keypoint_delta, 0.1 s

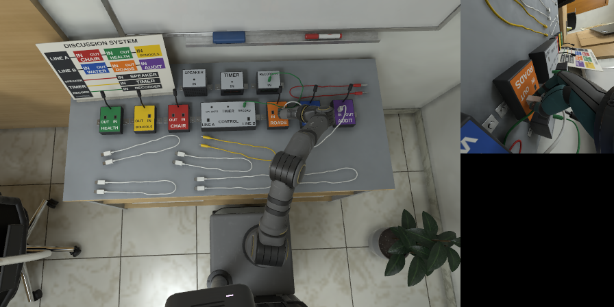R 232 1230 465, -2 85 52, -100 0 -4, 0, tips 9 31 103, 13 49 106, 6 37 53. Base. Camera 1280, 2 97 23, 100 -2 0

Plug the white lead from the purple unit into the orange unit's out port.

R501509500506501498497501498t509533481i509462475m500500500 B500500500
